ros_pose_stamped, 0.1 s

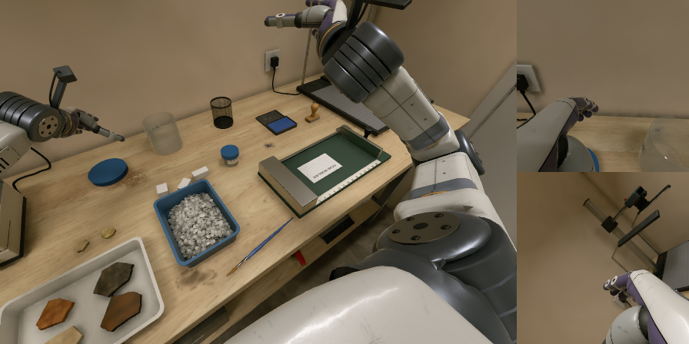R 488 -379 423, 98 19 -4, 19 -98 7, 96, tips 15 -12 123, 21 106 124, 4 106 125, -13 107 122, -28 104 102. L 765 22 155, 20 -57 -80, -94 -33 -1, 96, tips 16 23 117, 21 -117 117, 4 -117 119, -13 -118 115, -28 -114 95. Camera 116 -45 515, 56 -39 -73, -57 -82 0
right_pose: {position: {x: 0.4883, y: -0.3786, z: 0.4228}, orientation: {x: -0.714, y: -0.091, z: -0.693, w: 0.042}}
right_gripper: {position: 0.0960}
right_thumb: {thumb_x: 0.0149, thumb_y: -0.0120, thumb_z: 0.1231}
right_index: {index_x: 0.0211, index_y: 0.1056, index_z: 0.1242}
right_middle: {middle_x: 0.0039, middle_y: 0.1063, middle_z: 0.1253}
right_ring: {ring_x: -0.0126, ring_y: 0.1067, ring_z: 0.1216}
right_little: {little_x: -0.0281, little_y: 0.1044, little_z: 0.1022}
left_pose: {position: {x: 0.7655, y: 0.0216, z: 0.1550}, orientation: {x: 0.774, y: -0.548, z: 0.260, w: 0.181}}
left_gripper: {position: 0.0960}
left_thumb: {thumb_x: 0.0156, thumb_y: 0.0232, thumb_z: 0.1166}
left_index: {index_x: 0.0207, index_y: -0.1168, index_z: 0.1173}
left_middle: {middle_x: 0.0036, middle_y: -0.1173, middle_z: 0.1186}
left_ring: {ring_x: -0.0127, ring_y: -0.1182, ring_z: 0.1151}
left_little: {little_x: -0.0282, little_y: -0.1141, little_z: 0.0950}

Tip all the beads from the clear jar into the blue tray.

right_pose: {position: {x: 0.4885, y: -0.3786, z: 0.4227}, orientation: {x: -0.714, y: -0.091, z: -0.693, w: 0.042}}
left_pose: {position: {x: 0.7658, y: 0.0227, z: 0.1561}, orientation: {x: 0.773, y: -0.549, z: 0.260, w: 0.181}}
left_thumb: {thumb_x: 0.0158, thumb_y: 0.0237, thumb_z: 0.1164}
left_index: {index_x: 0.0207, index_y: -0.1175, index_z: 0.1167}
left_middle: {middle_x: 0.0036, middle_y: -0.1177, middle_z: 0.1187}
left_ring: {ring_x: -0.0128, ring_y: -0.1176, ring_z: 0.1154}
left_little: {little_x: -0.0282, little_y: -0.1143, little_z: 0.0953}
